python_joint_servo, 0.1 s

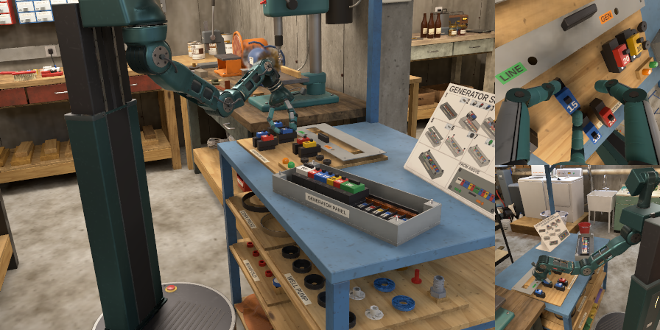R joints -71 48 68 -21 -88 167, 351 478 75, 31 -37 -87, -37 -90 25, 62, tips 0 -39 153, 35 20 153, -34 19 152. Torso joints 578. Base. Camera 888 -1246 576, -36 87 -34, 93 36 -6
arm.servo_j([-1.239, 0.843, 1.180, -0.364, -1.544, 2.911])
arm.gripper.move(0.062)
arm.move_thumb(0.000, -0.039, 0.153)
arm.move_index(0.035, 0.020, 0.153)
arm.move_middle(-0.034, 0.019, 0.152)
torso.move(0.578)
base.move(0.000, 0.000, 0.000)

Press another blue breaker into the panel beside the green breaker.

arm.servo_j([-1.239, 0.843, 1.181, -0.363, -1.544, 2.910])
arm.gripper.move(0.048)
arm.move_thumb(0.000, -0.024, 0.152)
arm.move_middle(-0.026, 0.014, 0.152)
